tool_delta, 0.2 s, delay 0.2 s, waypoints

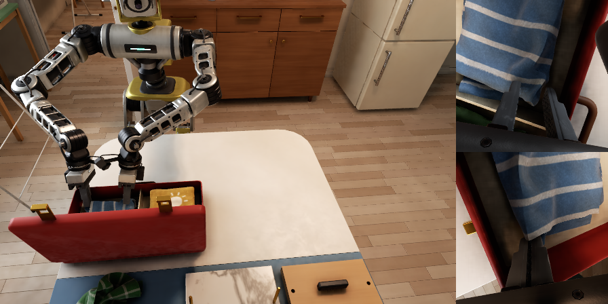R -426 805 605, 6 92 -39, 10 -39 -91, 2. L -299 790 617, -17 95 -26, -14 24 96, 28. Base. Camera 841, 2 68 73, 100 -3 0

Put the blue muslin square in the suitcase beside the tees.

R500500500499500500501 L500494488481499499516 B500500500
